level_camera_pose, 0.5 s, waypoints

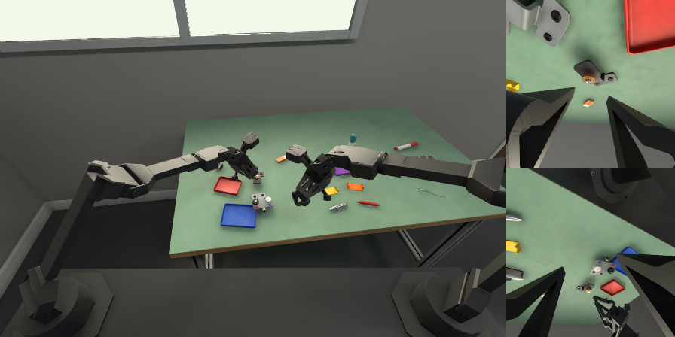R 154 557 471, -23 95 20, -68 -1 -73, 66. L -4 632 666, 46 78 43, -67 -1 74, 41. Camera 712, 0 68 73, 100 0 0
R538639368477595520432499427066 L499658416546578543433499574041

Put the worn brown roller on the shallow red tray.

L503664420546578542433500574035
